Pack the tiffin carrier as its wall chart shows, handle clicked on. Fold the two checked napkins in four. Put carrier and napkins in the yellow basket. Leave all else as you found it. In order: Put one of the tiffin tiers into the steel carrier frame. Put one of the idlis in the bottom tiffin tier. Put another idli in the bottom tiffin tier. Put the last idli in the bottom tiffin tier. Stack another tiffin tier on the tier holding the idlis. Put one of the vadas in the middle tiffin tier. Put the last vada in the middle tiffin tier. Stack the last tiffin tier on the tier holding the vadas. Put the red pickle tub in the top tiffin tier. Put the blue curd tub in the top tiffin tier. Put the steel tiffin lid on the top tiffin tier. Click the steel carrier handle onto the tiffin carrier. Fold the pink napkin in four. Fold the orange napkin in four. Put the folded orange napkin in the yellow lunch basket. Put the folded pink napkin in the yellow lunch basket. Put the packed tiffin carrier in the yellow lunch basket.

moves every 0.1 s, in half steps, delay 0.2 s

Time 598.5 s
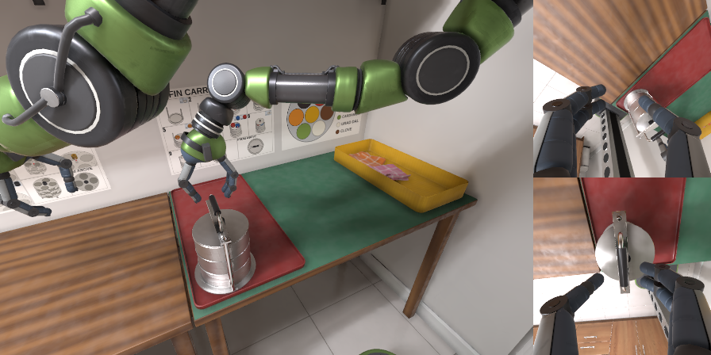C530 R466577370500600500592500540049t500466645i512532646m488533647e568513362 L392566353519597518542475587045t500532646i512470647m488470647e461508316

R505530499
R505532499
R505532499
R505530499
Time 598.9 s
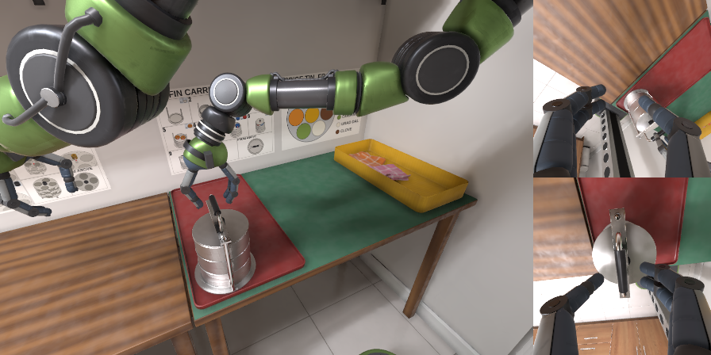C530 R467582370500600500592500539049t500466645i512532646m488533647e568513362 L392566353519597518542475587045t500532646i512470647m488470647e461508316

R505526499
R504518498
R503510499
hold
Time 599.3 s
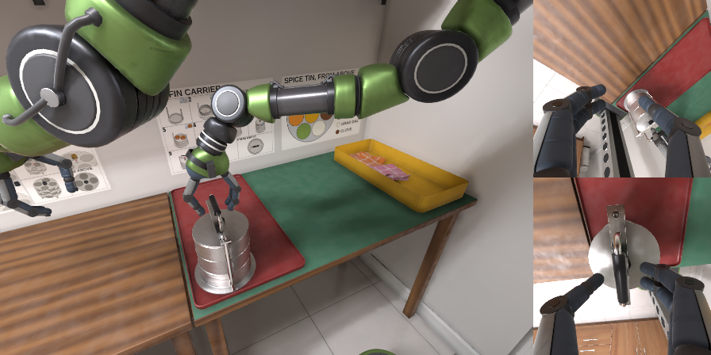C530 R467587370500600500592500539049t500466645i512532646m488533647e567513362 L392566353519597518542475587045t500532646i512470647m488470647e461508316

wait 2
Rt500504500i500496500m500496500
Ri500495500m500495500
Rt500505500m500495500
Rt500505500i500495500m500495500
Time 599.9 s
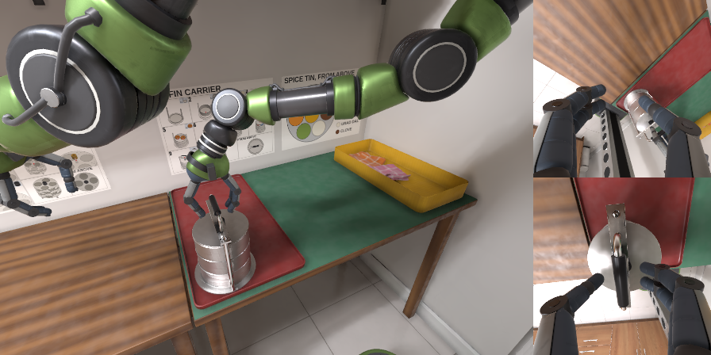C530 R467588370500600500592500539048t500466645i512532646m488532647e567512362 L392566353519597518542475587045t500532646i512470647m488470647e461508316

Ri500495500m500495500
Rt500505500i500495500m500495500
Rt500504500i500495500m500495500
Rt500504500i500495500m500495500
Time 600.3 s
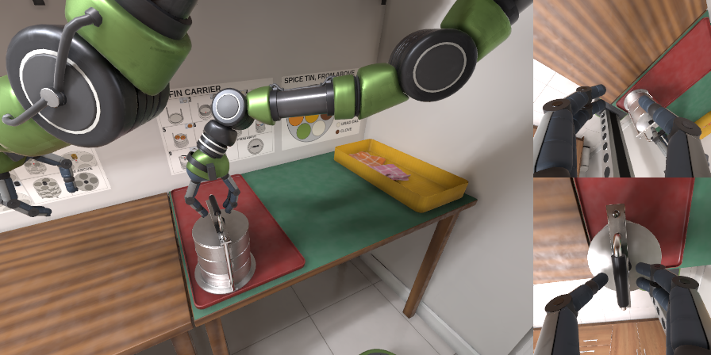C530 R467588370500600500592500539036t500472645i512526646m488526647e567512362 L392566353519597518542475587045t500532646i512470647m488470647e461508316

Rt500504500i500495500m500495500
Rt500504500i500495500m500495500
Rt500504500i500495500m500495500
Rt500504500i500495500m500495500
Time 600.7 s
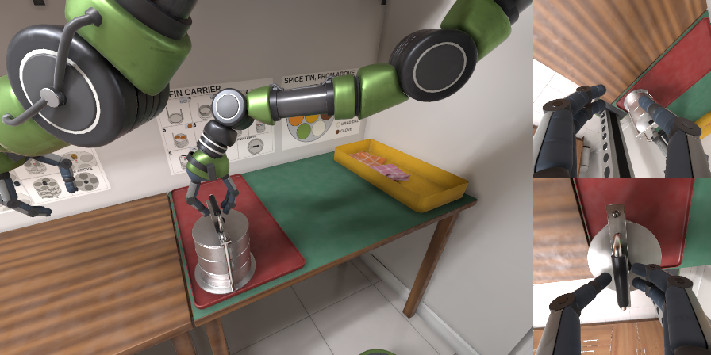C530 R467588370500600500592500539026t500477645i512520646m488520647e567512362 L392566353519597518542475587045t500532646i512470647m488470647e461508316

Rt500504500i500495500m500495500
Rt500504500i500495500m500495500
Rt500504500i500495500m500495500
Rt500504500i500495500m500495500
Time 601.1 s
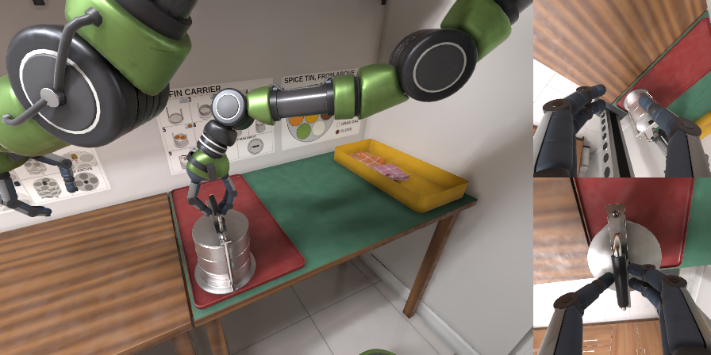C530 R467588370500600500592500539016t500482645i512515647m488515647e567512362 L392566353519597518542475587045t500532646i512470647m488470647e461508316

Rt500504500i500495500m500495500
Rt500504500i500495500m500495500
Rt500504500i500495500m500495500
Rt500504500
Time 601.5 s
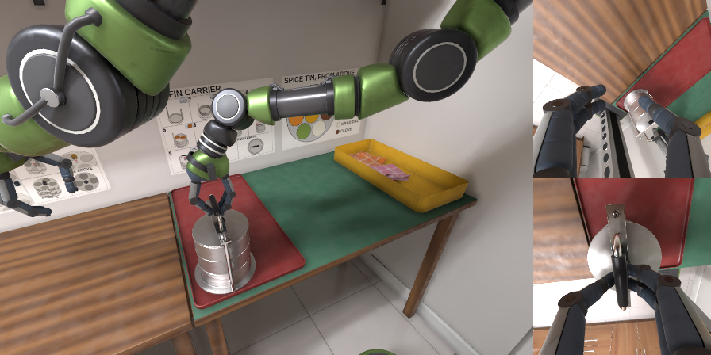C530 R467588370500600500592500539005t500487645i512509647m488509647e567512362 L392566353519597518542475587045t500532646i512470647m488470647e461508316

Rt500501500i500499500m500499500
Rt500509495i500493496m500492496
Rt500522487i500483490m500482490
Rt500532477i500474483m500474483
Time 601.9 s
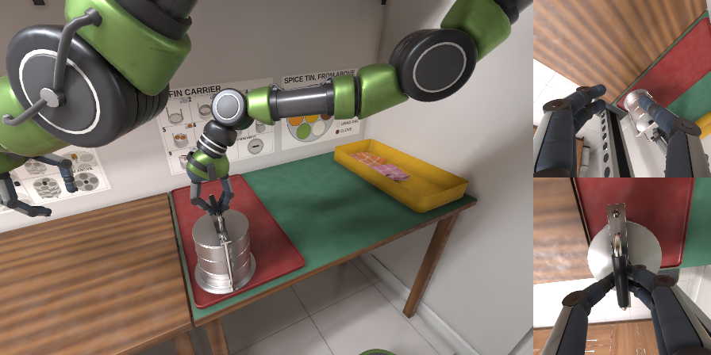C530 R467588370500600500592500539000t500490645i512505647m488505647e567512362 L392566353519597518542475587045t500532646i512470647m488470647e461508316

Ri500476485
Rt500526482
Rt500524484 L505496499
Rm500478486
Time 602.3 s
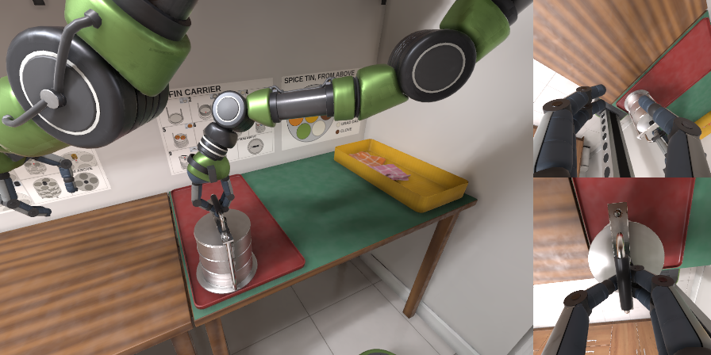C530 R467589370500600500592500539000t500497641i512501644m488500644e567513362 L392566353519597518542476587045t500532646i512470647m488470647e461508316

hold
hold
hold
R504488498
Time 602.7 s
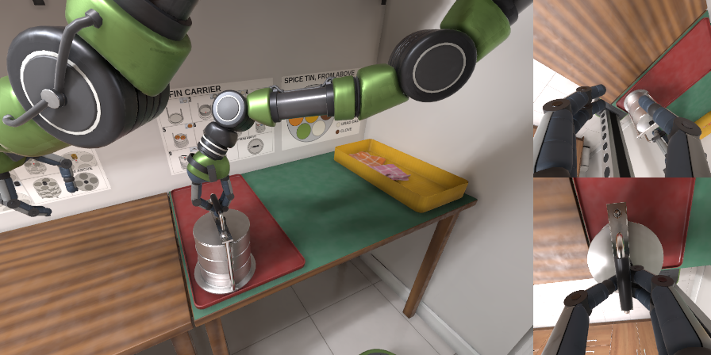C530 R467589370500600500592500539000t500497641i512500644m488500644e567513362 L392566353519597518542475587045t500532646i512470647m488470647e461508316

R504486498
R504482498
R503478499
R503478499
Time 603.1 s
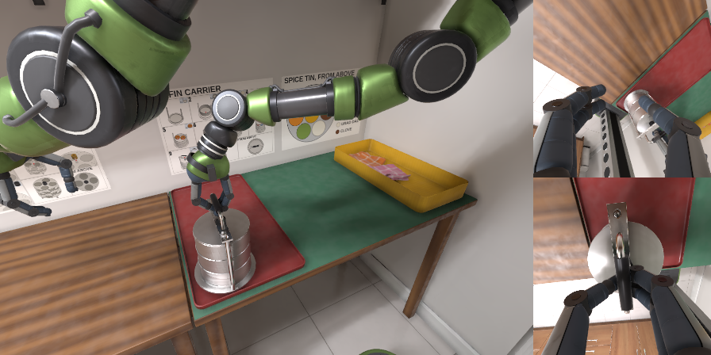C530 R467588370500600500592500539000t500497641i512500644m488500644e567513362 L392566353519597518542476587045t500532646i512470647m488470647e461508316

R504478500
R505478499
R504476498
R504470498
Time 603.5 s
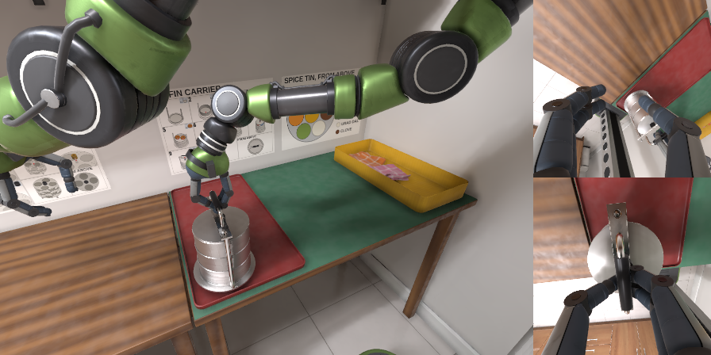C530 R467586370500600500592500539000t500497641i512500644m488500644e568513362 L392566353519597518542475587045t500532646i512470647m488470647e461508316

R503470499
R503472499
R503476499
R504478498
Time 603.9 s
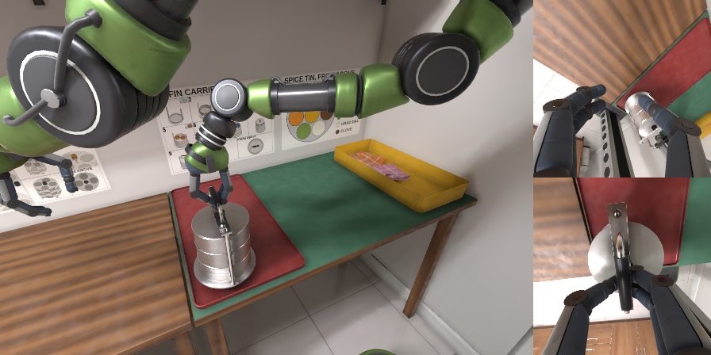C530 R467583370500600500592500539000t500497641i512500644m488500644e568514362 L392566353519597518542475587045t500532646i512470647m488470647e461508316

R504482498
hold
hold
hold
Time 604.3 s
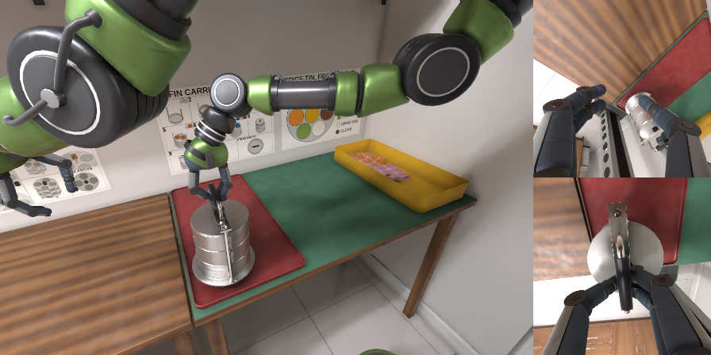C530 R467581370500600500592500539000t500497641i512500644m488500644e569514362 L392566353519597518542475587045t500532646i512470647m488470647e461508316

hold
hold
hold
hold
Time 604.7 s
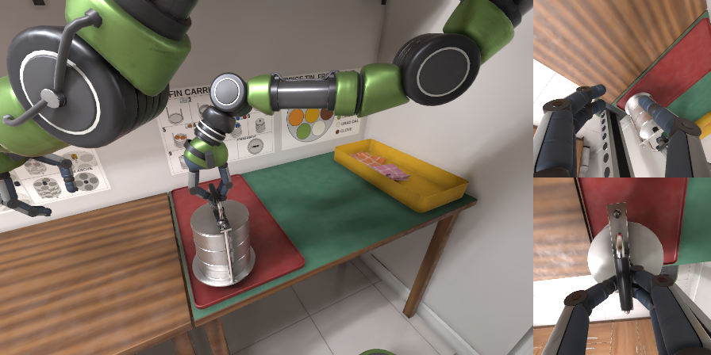C530 R467581370500600500592500539000t500497641i512500644m488500644e569514362 L392566353519597518542475587045t500532646i512470647m488470647e461508316

R506490501500502500500
R508488502
R515484509
R522480514500504500500
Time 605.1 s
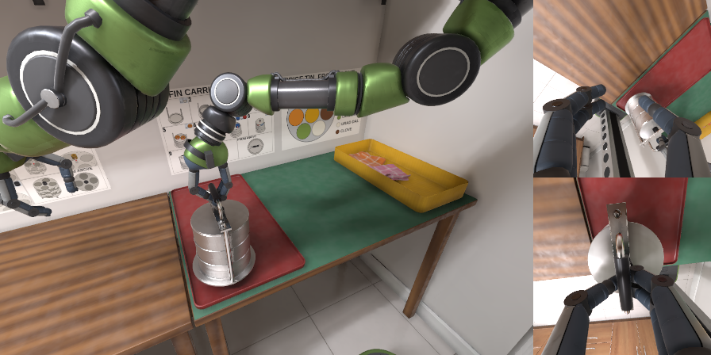C530 R467581370500600500592500538000t500497641i512500644m488500644e569514362 L392566353519597518542475587045t500532646i512470647m488470647e461508316

R533474522500506500500
R541470529500506500500
R552462538500508500500
R561458546500510500500
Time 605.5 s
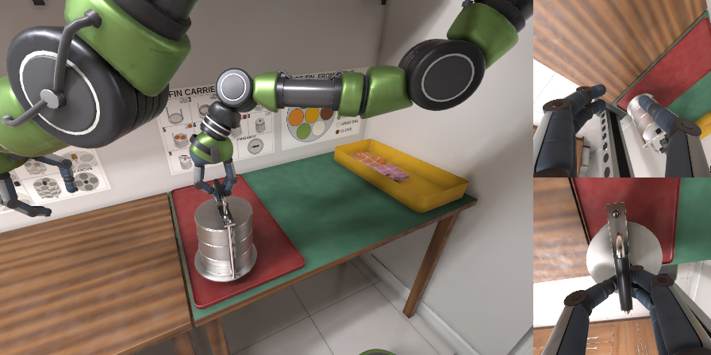C530 R470579373500600500593500536000t500497641i512500644m488500644e572516362 L392566353519597518542475587045t500532646i512470647m488470647e461508316

R573456554500512500500
R582458562500512500500
R593460566500516500500
R600464570501520498500
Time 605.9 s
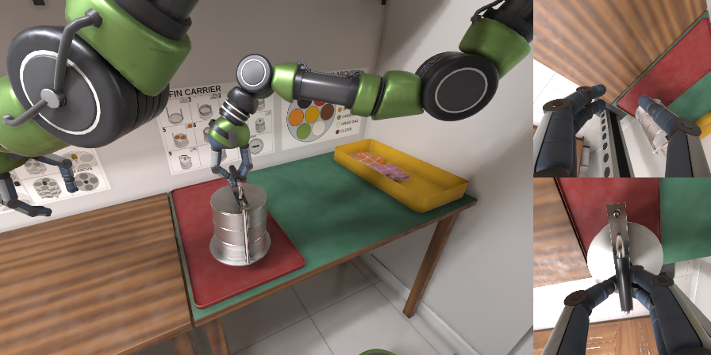C530 R480573381500600500595501531000t500497641i512500644m488500644e580521364 L392566353519597518542475587045t500532646i512470647m488470647e461508316

R606468572501524498500
R608472573501526498500
R611476572500526500500
R612478573500526500500
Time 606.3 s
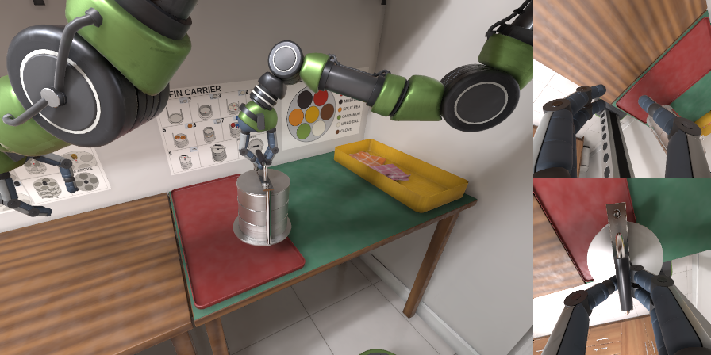C530 R496569393500600500598500520000t500497641i512500644m488500644e592527365 L392566353519597518542475587045t500532646i512470647m488470647e461508316

R612480573501526498500
R612480573501526498500
R612482573501526498500
R613482571500526500500
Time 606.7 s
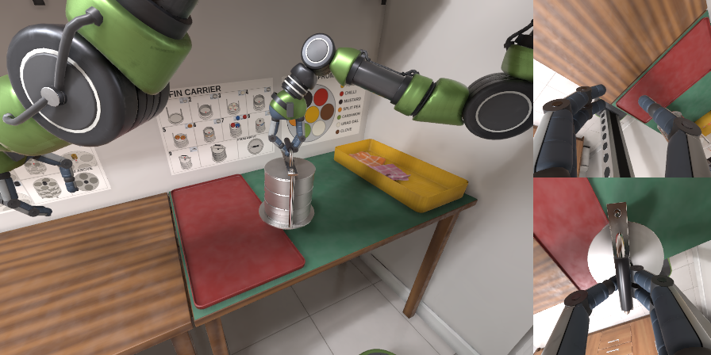C530 R514566405500600500600501505000t500498641i512500644m488500644e604531364 L392566353519597518542475587045t500532646i512470647m488470647e460508316

R616482568501526498500
R618484565501524498500
R620486561501524498500
R622486558501524498500
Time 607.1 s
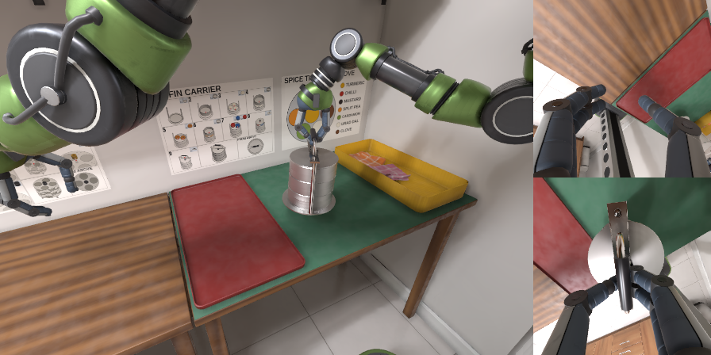C530 R532565417499600500599501490000t500498641i512500644m488500644e613533362 L392566353519597518542475587045t500532646i512470647m488470647e460508316

R622488553501526498500
R625490548501526498500
R627490545500526500500
R628492543500526500500
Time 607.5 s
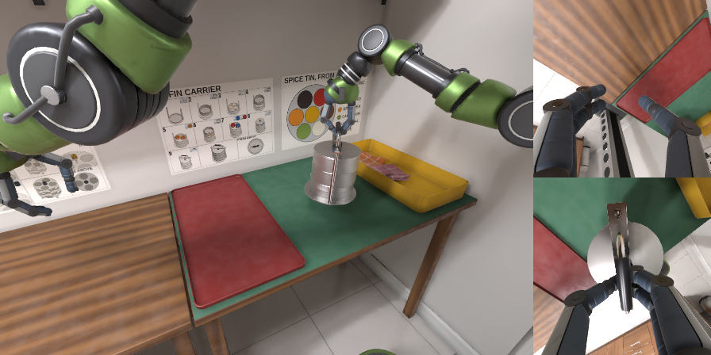C530 R552564427500600500597500476000t500498641i512500644m488500644e620534359 L392566353519597518542475587045t500532646i512470647m488470647e460508316

R629492541501526498500
R629492539501526498500
R629492539501526498500
R629492539501526498500
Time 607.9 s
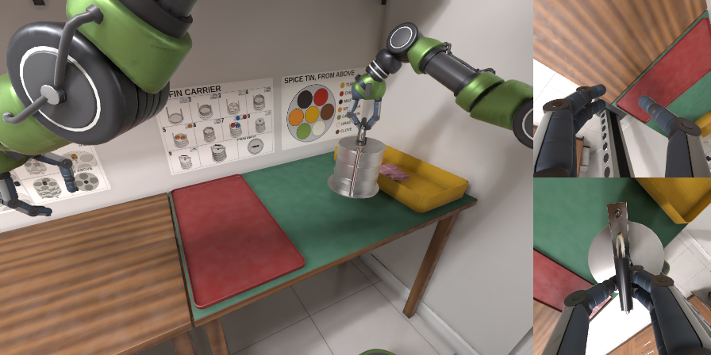C530 R573564435499600500592501462000t500498641i512500644m488500644e625535354 L393566353519597518542475587045t500532646i512470647m488470647e460508316

R629494539501524498500
R629494539501524498500
R629494539501522498500
R627494537501520498500
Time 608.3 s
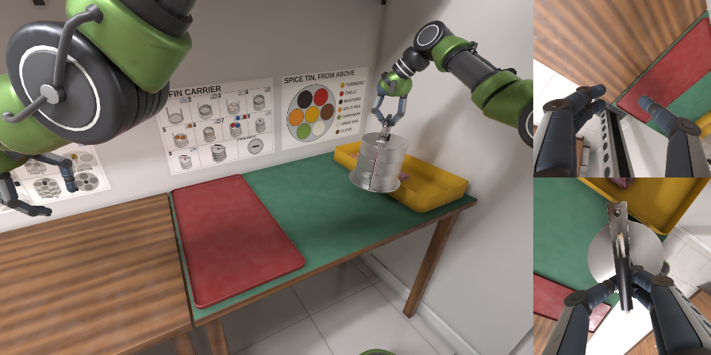C530 R594564442499600500586501449000t500498641i512500644m488500644e627535352 L392566353519597518542475587045t500532646i512470647m488470647e460508316

R626496535501520498500
R622494534500518500500
R614494532500516500500
R606494529499514497500
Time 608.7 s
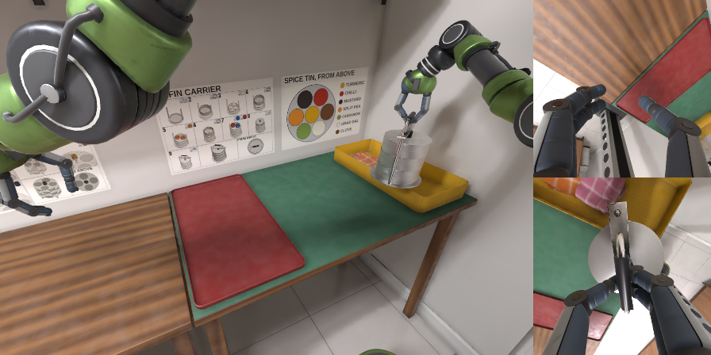C530 R614564448499600500579501439000t500498641i512500644m488500644e627535354 L393566353519597518542475587045t500532646i512470647m488470647e460508316

R595494525499514497500
R583494522499512497500
R568494518501510498500
R557494514500508500500
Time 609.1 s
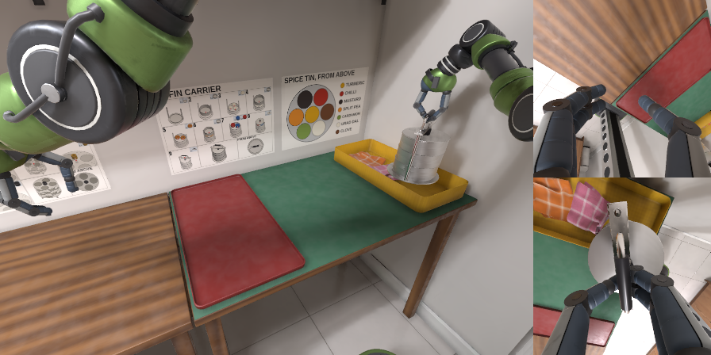C530 R632564453500600500573500432000t500498641i512500644m488500644e628534360 L393566353519597518542476587045t500532646i512470647m488470647e460508316

R543492510500506500500
R532492505
R520492503501502498500
R512492500501502498500
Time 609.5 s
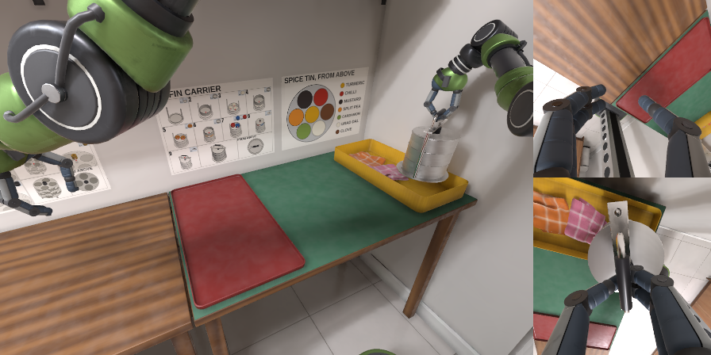C530 R641564456499600500570500429000t500498641i512500644m488500644e630534364 L393566353519597518542476587045t500532646i512470647m488470647e460508316

R507492500
hold
hold
hold
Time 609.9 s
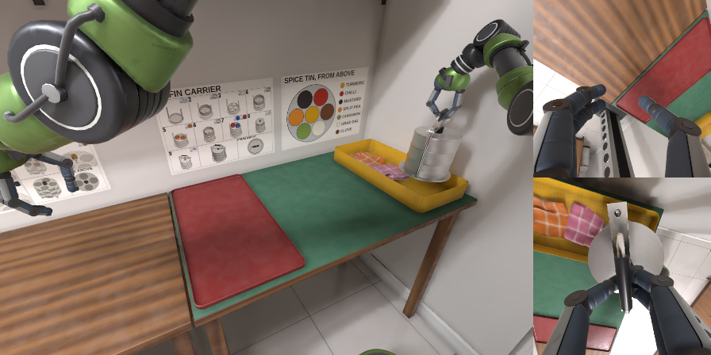C530 R642564456500600500570500428000t500498641i512500644m488500644e631534364 L393566353519597518542476587045t500532646i512470647m488470647e460508316

hold
hold
R499492497
R498492496
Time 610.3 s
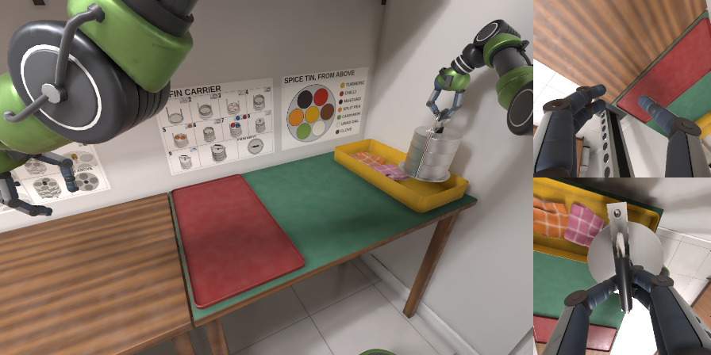C530 R643565456500600500569500428000t500498641i512500644m488500644e631534364 L393566353519597518542476587045t500532646i512470647m488470647e460508316

hold
hold
hold
hold
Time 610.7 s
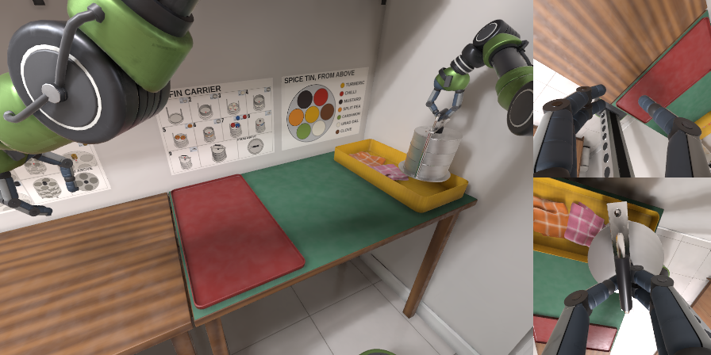C530 R642565456500600500570500428000t500498641i512500644m488500644e630534364 L393566353519597518542476587045t500532646i512470647m488470647e460508316

hold
R502496497
R503500495
R503504495
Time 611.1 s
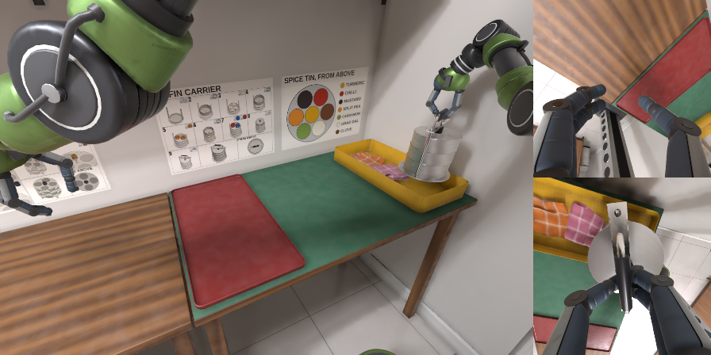C530 R642565456500600500570500428000t500498641i512500644m488500644e630534364 L393566353519597518542476587045t500532646i512470647m488470647e460508316

R501506494
R500506496
R500508496
R502506497
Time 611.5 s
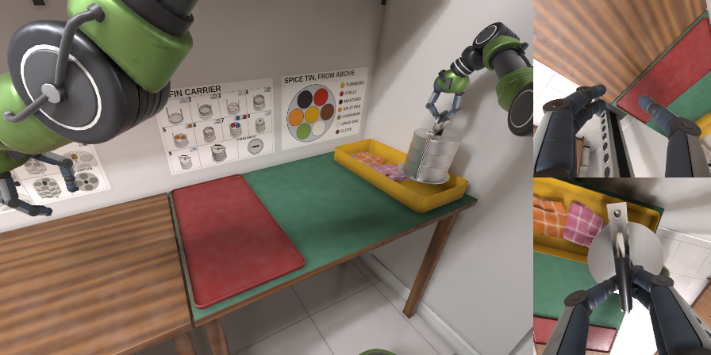C530 R642566456500600500570500428000t500498641i512500644m488500644e630534363 L393566353519597518542476587045t500532646i512470647m488470647e460508316

R503506495
R502506497
R502508497
R501508498
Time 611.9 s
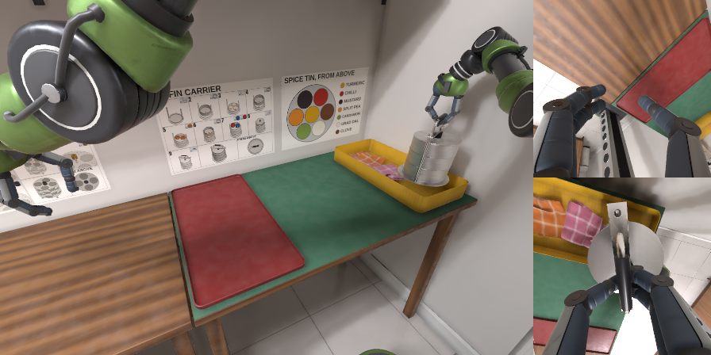C530 R642569455500600500569500428000t500498641i512500644m488500644e630534363 L393566353519597518542476587045t500532646i512470647m488470647e460508316

R502508497
R502506497
R502506497
R501506498
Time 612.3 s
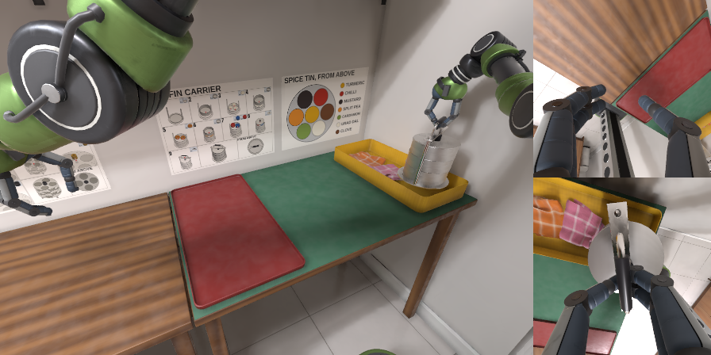C530 R642571455500600500570500428000t500498641i512500644m488500644e630534362 L393566353519597518542476587045t500532646i512470647m488470647e460508316

R501508498
R501508498
R501508498
R501506498
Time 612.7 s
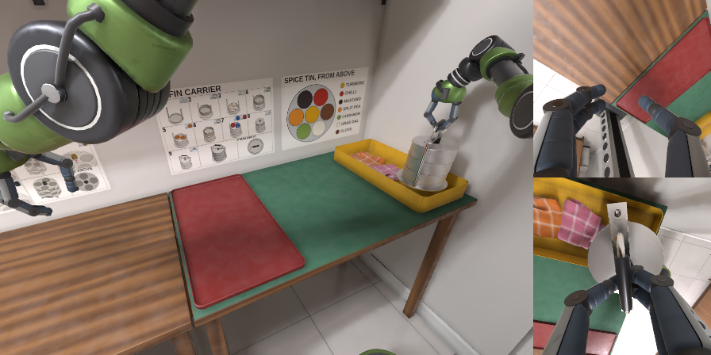C530 R642574455500600500569500428000t500498641i512500644m488500644e630534361 L393566353519597518542476587045t500532646i512470647m488470647e460508316

R502506497
R502506497
R502508497
R501508498
